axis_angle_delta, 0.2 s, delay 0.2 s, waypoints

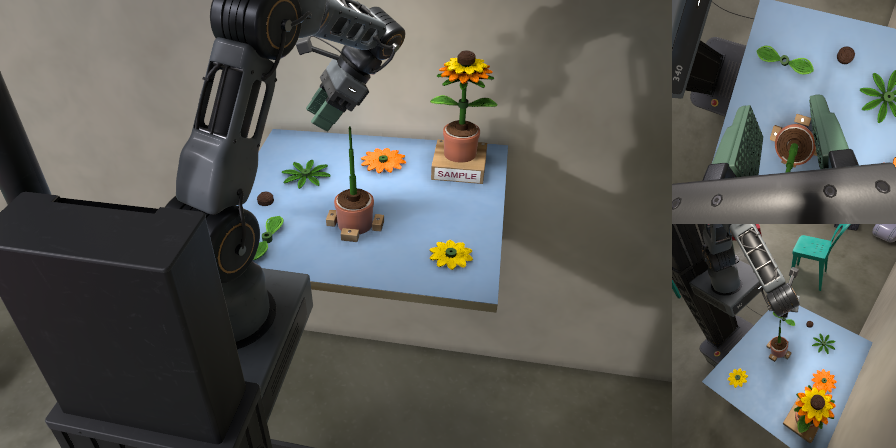R 452 -59 1070, -29 57 -77, 89 45 0, 43. Base. Camera -589 -400 1668, 75 24 -62, 25 -97 -6

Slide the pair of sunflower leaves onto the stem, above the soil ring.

position: -4.2 8.0 -6.6; rotation: 0.01 0.02 1.00 21.1
base: 0.0 0.0 0.0
